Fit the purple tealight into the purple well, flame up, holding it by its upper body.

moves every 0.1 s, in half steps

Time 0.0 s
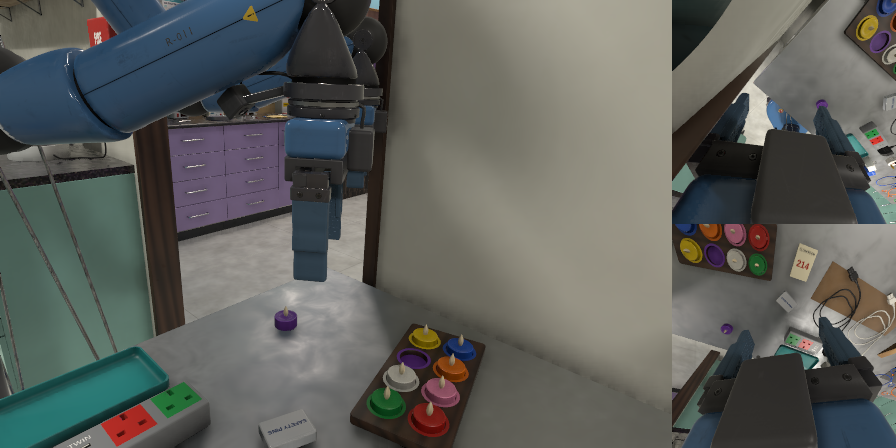C519 R497541352500600500488500401094e421507355 L511544446500600500488500401094e434507457

R500500500500500500468
R497504510500498496500
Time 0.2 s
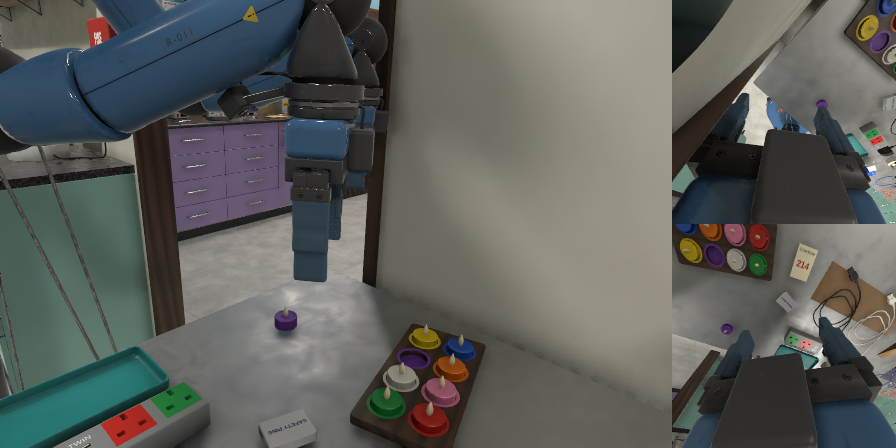C519 R497542352500600500488500401094e421507355 L511544446500600500488500401094e434507457

R494510524501494491500
R490522547501490487500
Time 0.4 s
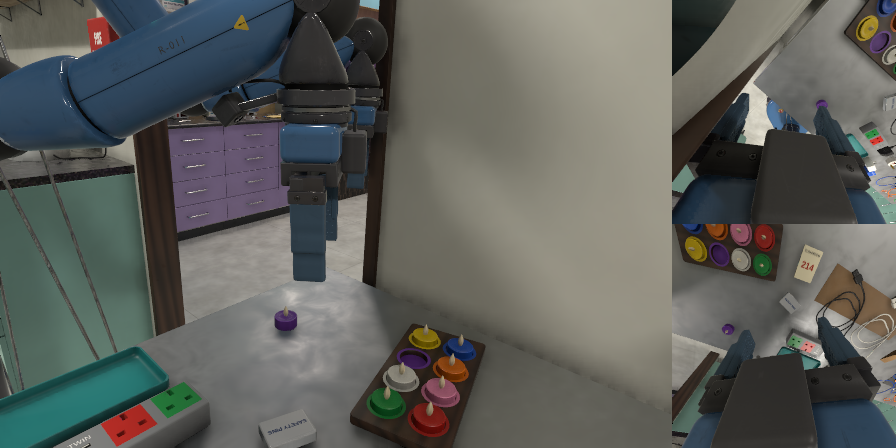C519 R496543355505600500491501400085e418509356 L511544446500600500488500401094e435507457

R483534568501488485500 L498498501
R477542581500488483500
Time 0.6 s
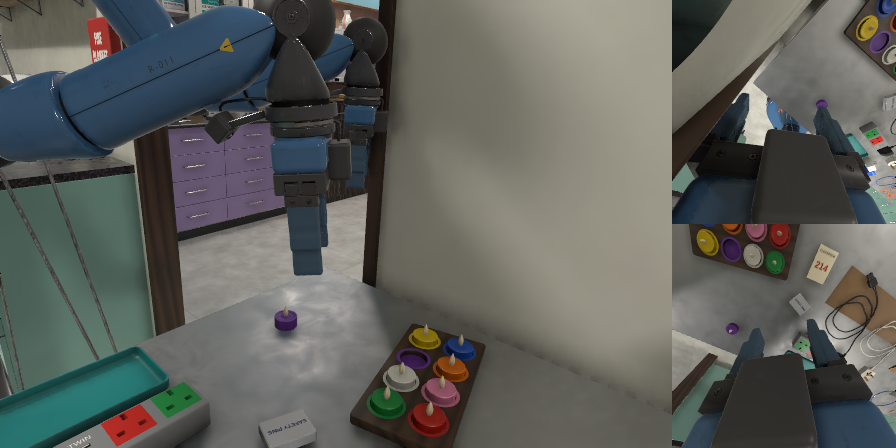C519 R494548364510599501495501400062e413512359 L511544446500600500488500401094e435507457

R477542587501488480500
R478542589501488480500
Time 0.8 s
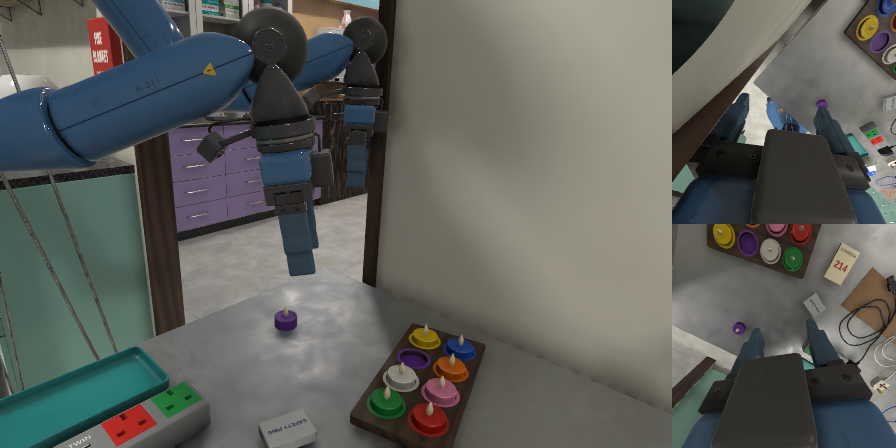C519 R492552373518598502500502400062e406515362 L511544446500600500488500401094e434507457

R480544589501488480500
R479544587501486480500
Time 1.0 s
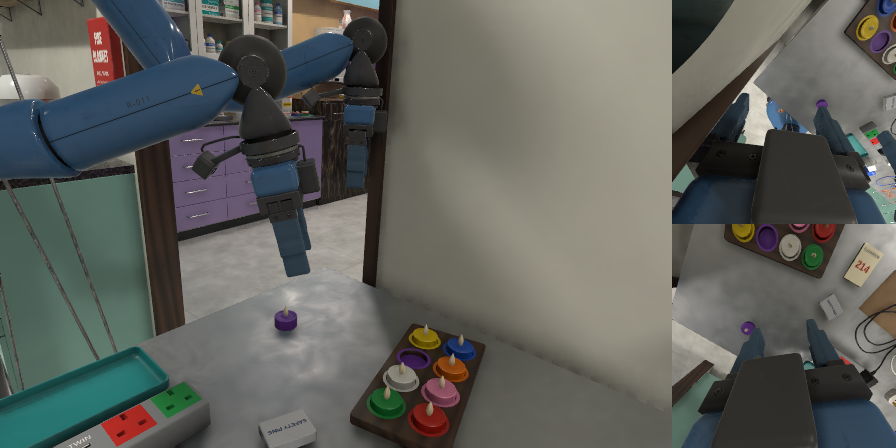C519 R489557383525597503505502400062e400518364 L511544446500600500488500401094e434507457

R477544587503486480500
R478544589503486480500
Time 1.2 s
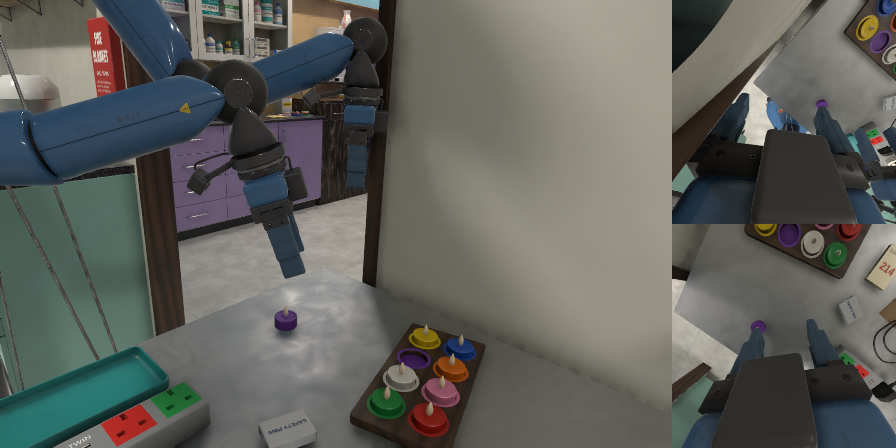C519 R487562393532595505510502401062e394520365 L511544446500600500488500401094e434507457

R477542587502488482500
R480536578502488482500
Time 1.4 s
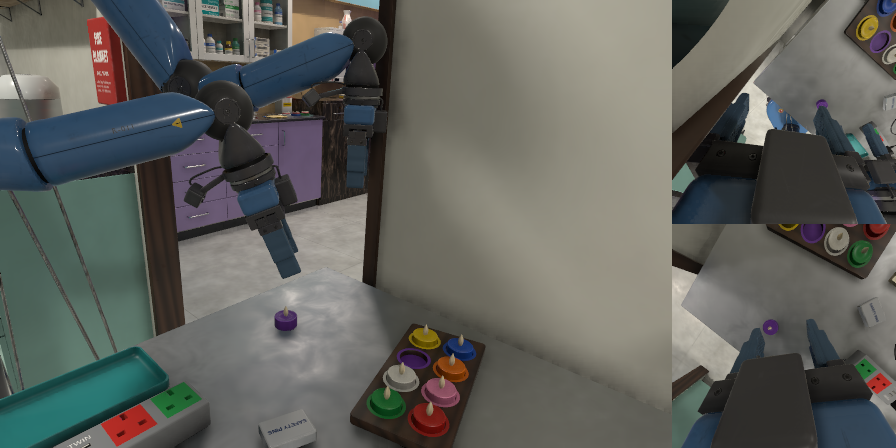C519 R485567402538592507515501401062e390521366 L511544446500600500488500401094e434507457

R484530566502488482500
R488522549503488484500
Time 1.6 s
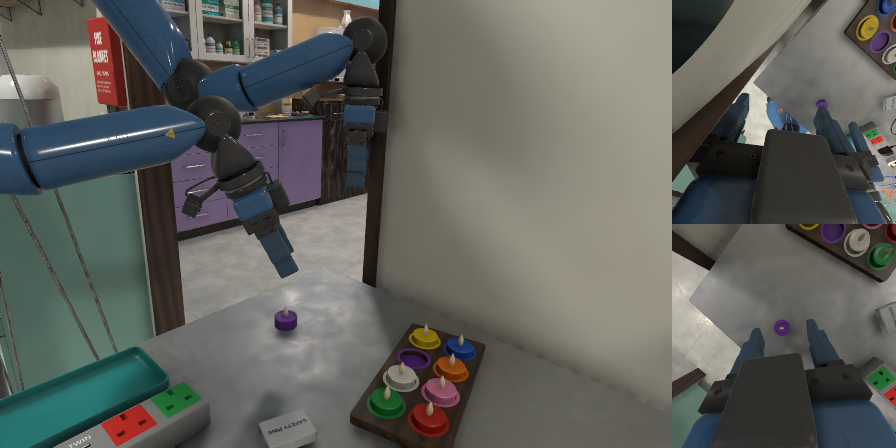C519 R483570409543590509520501402062e387521367 L511544446500600500488500401094e434507457

R495514532503490484500
R497508516502492489500
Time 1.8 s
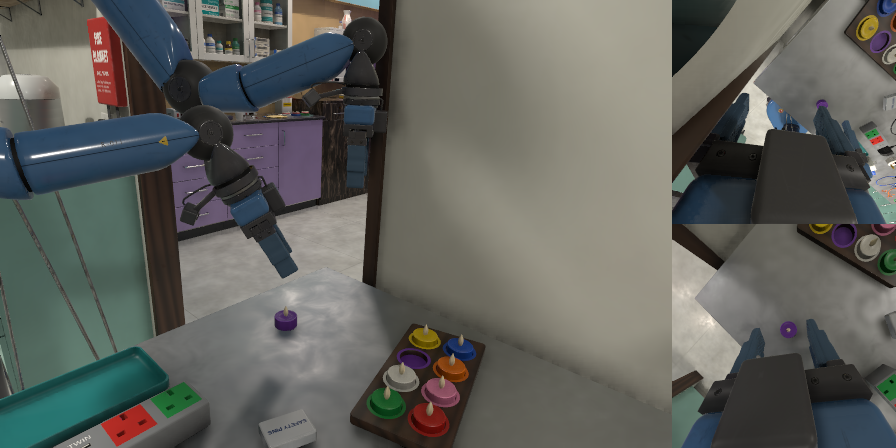C519 R483571412548587512523500403062e385522367 L511544446500600500488500401094e434507457

R498502505500496496500
R498500501
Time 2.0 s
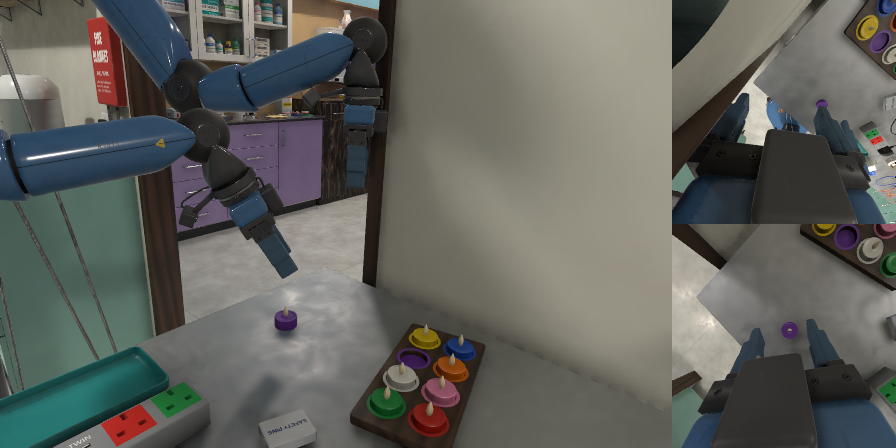C519 R482571412549587512524500403062e384522366 L511544446500600500488500401094e434507457

hold
hold
R500506500 L500504500
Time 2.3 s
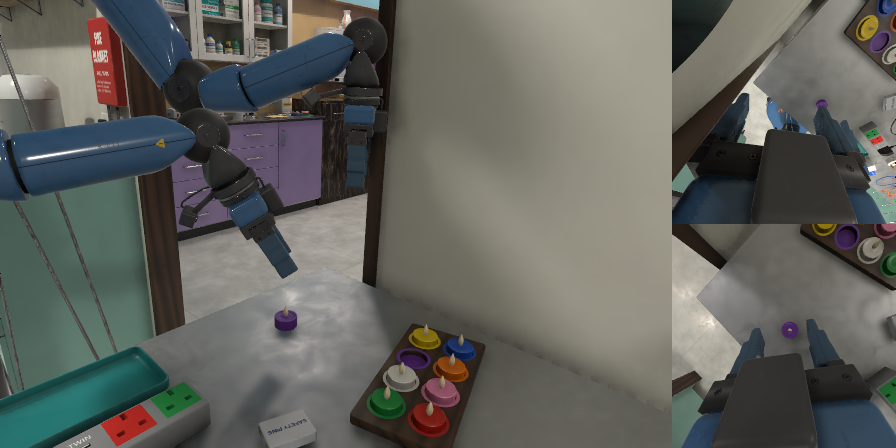C519 R482571412549587512524500403062e384522366 L511544446500600500488500401094e434507457

R500518500e500518500 L500518500e500518500
R500534500e500536500 L500536500e500536500
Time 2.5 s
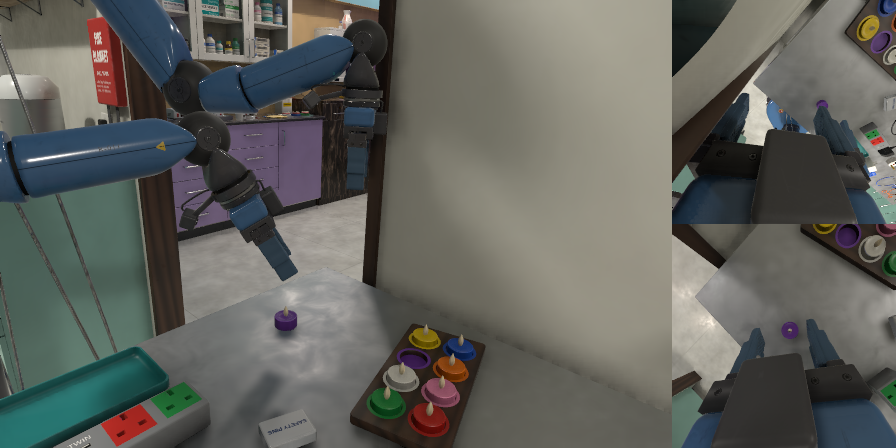C519 R482573412549587512524500403062e384523366 L511546446500600500488500401094e434508457

R500546500e500544500 L500546500e498544501
R502548499e500542500 L500548500e498542501
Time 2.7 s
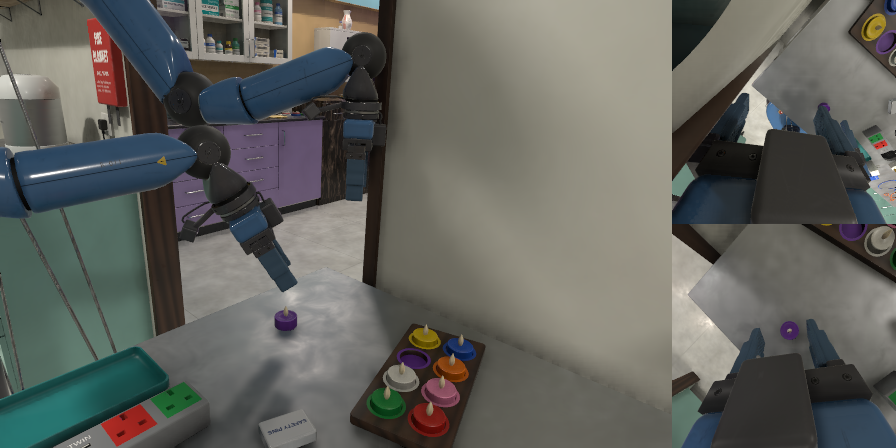C519 R482579412549587512524500403062e384528366 L511551446500600500488500401094e434513457

R500546500e500540500 L500546500e498542501
R498534501e500540500 L500534500e500540500
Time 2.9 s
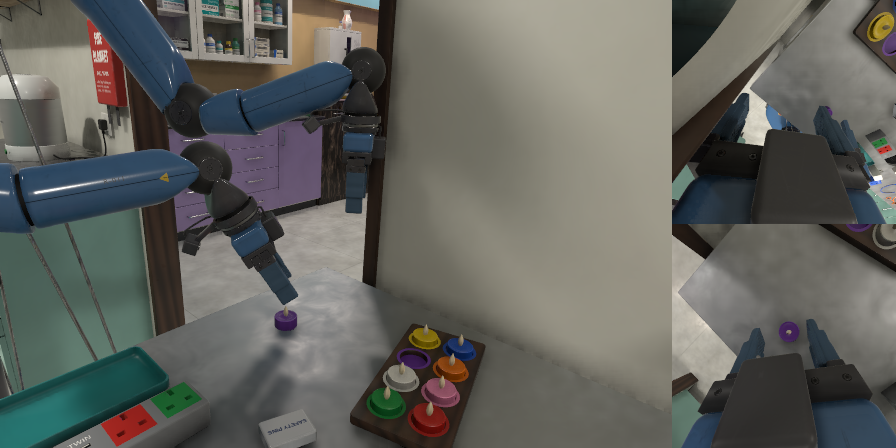C519 R483584412549587512524500403062e384533366 L511557446500600500488500401094e434518457

R498518501e500532500 L500516500e504530499
hold
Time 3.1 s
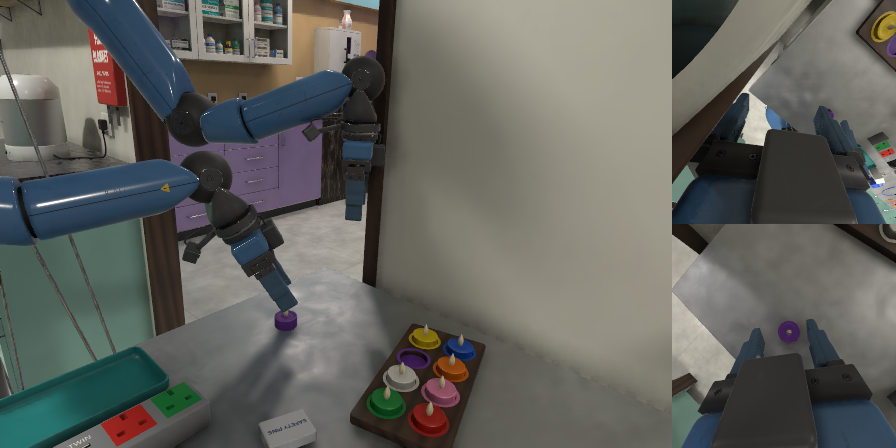C519 R482586412548587512524500403062e384537366 L511559446500600500488500401094e434521457

hold
L497500499
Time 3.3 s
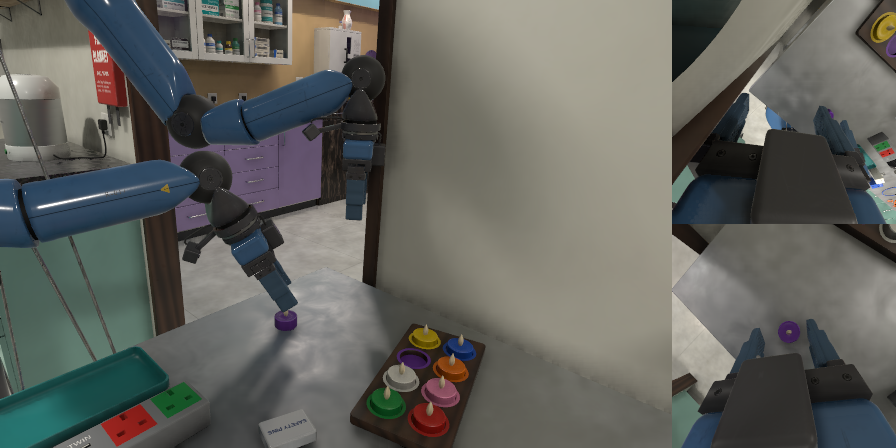C519 R482586412549587512524500403062e384537366 L511558446500600500488500401094e435521457

hold
hold
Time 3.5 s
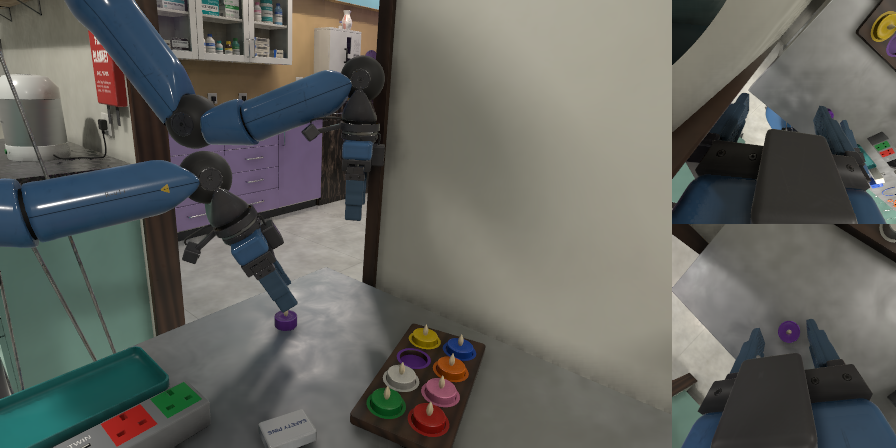C519 R482586412549587512524500403062e384537366 L511559446500600500488500401094e434521457

R501504497
R503508497
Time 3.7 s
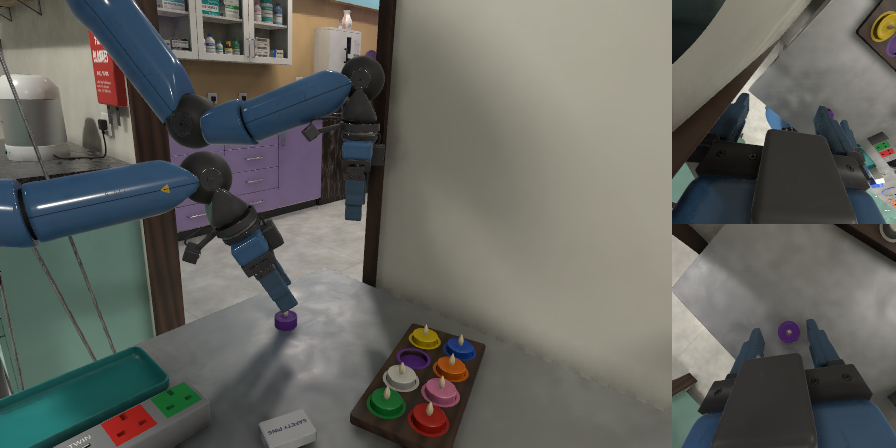C519 R482586412548587512524500403062e384537366 L511559446500600500488500401094e434521457

R506516498
R506526498
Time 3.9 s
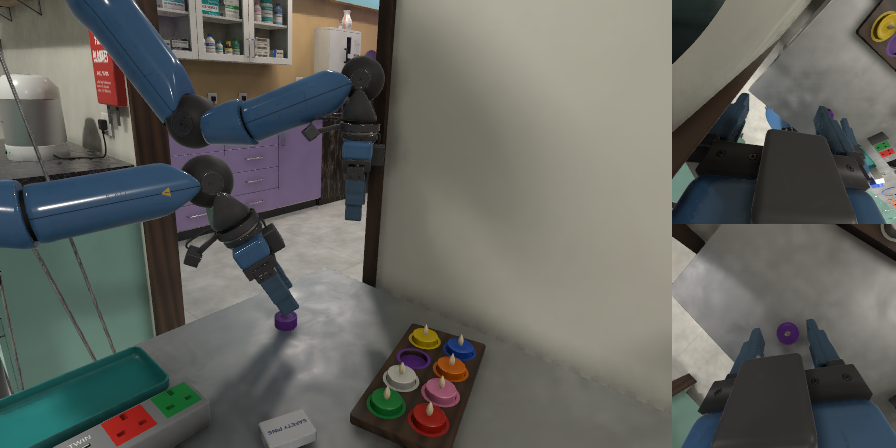C519 R483588412549587512524500403062e384537366 L511559446500600500488500401094e434521457

R503528497
R503524497
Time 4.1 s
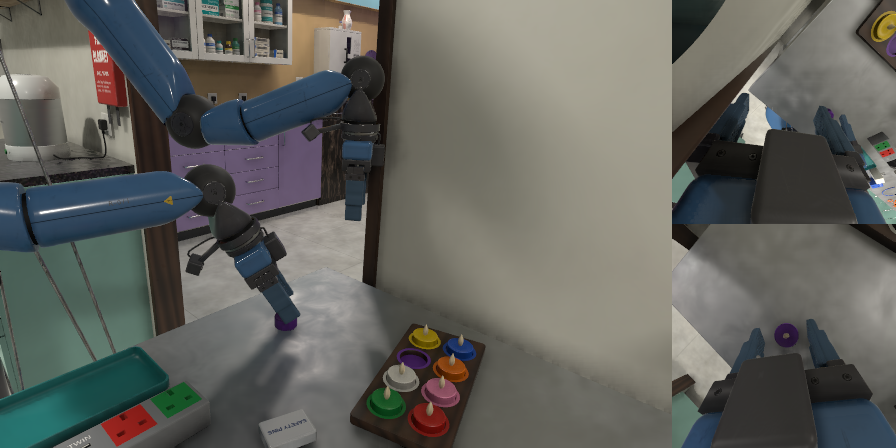C519 R484591412548587512524500403062e385536366 L511559446500600500488500401094e434521457

R502518499
R500512500
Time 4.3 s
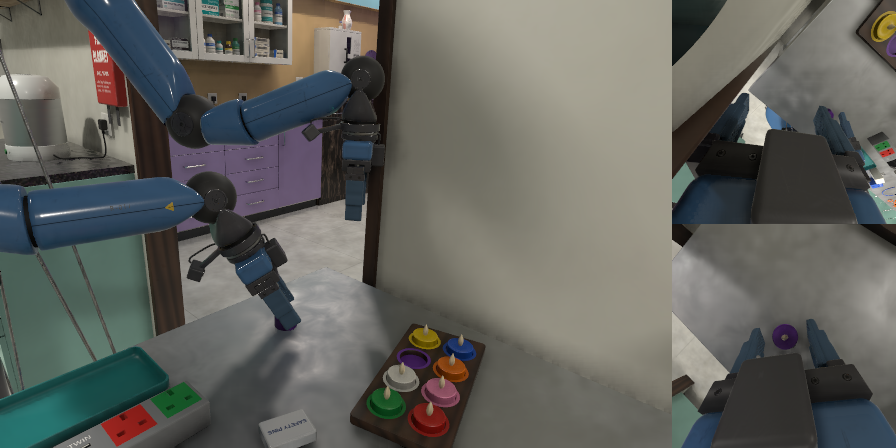C519 R484594411548587512524500403062e385536367 L511559446500600500488500401094e434521457

R500504500
hold
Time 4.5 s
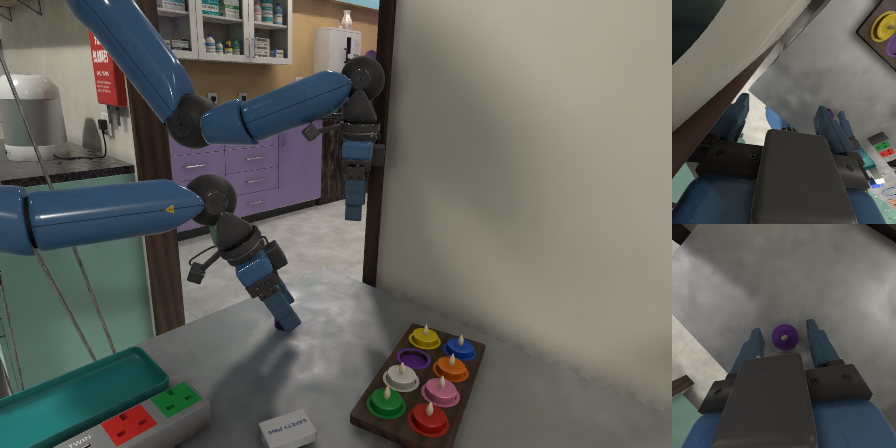C519 R484594411549587512524500403062e385536367 L511559446500600500488500401094e434521457

hold
R500500500500500500460
R500500500500500500460
R500500500500500500460
hold
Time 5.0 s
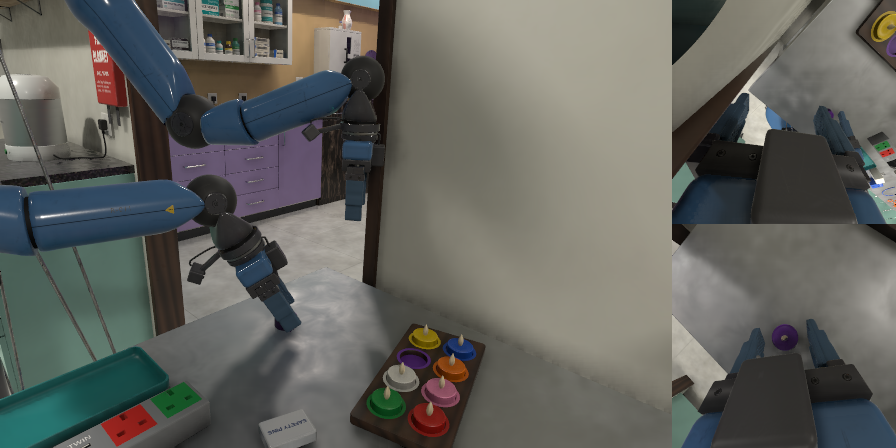C519 R484594411548587512524500403055e385536367 L511559446500600500488500401094e434521457

hold
R500498500500500500460
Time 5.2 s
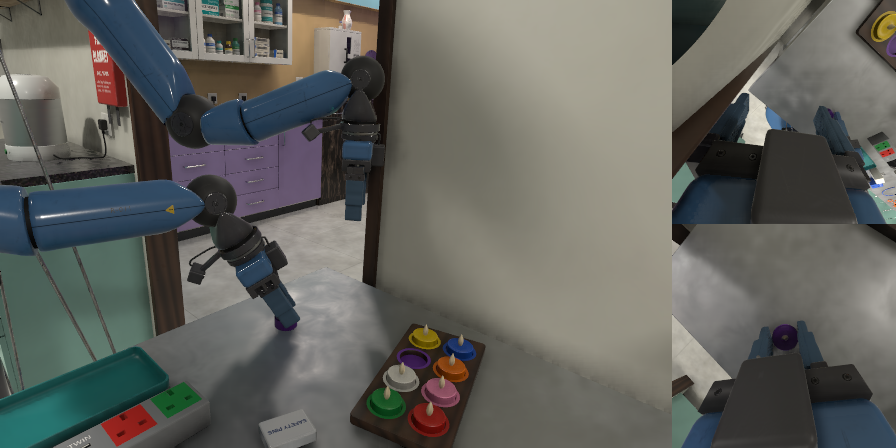C519 R484594411548587512524500403037e385536367 L511559446500600500488500401094e434521457

R500498500500500500490
R500500500500500500490
R500498500500500500490
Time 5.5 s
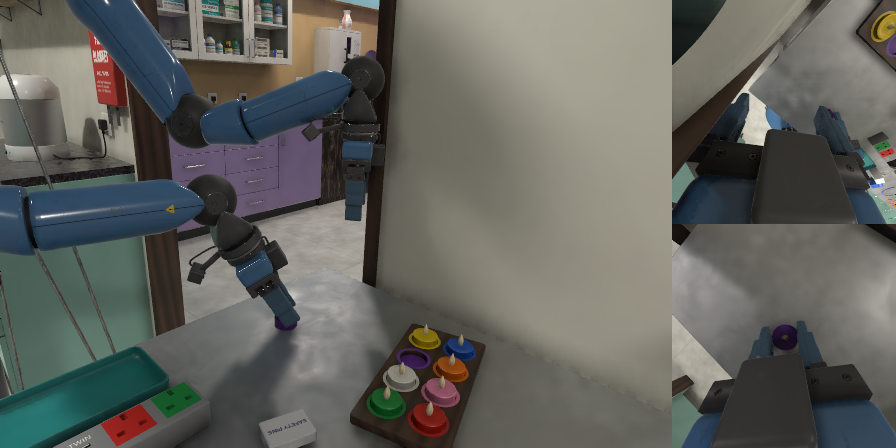C519 R484594411548587512524500403037e385536367 L511559446500600500488500401094e434521457

R500490500
R500476500
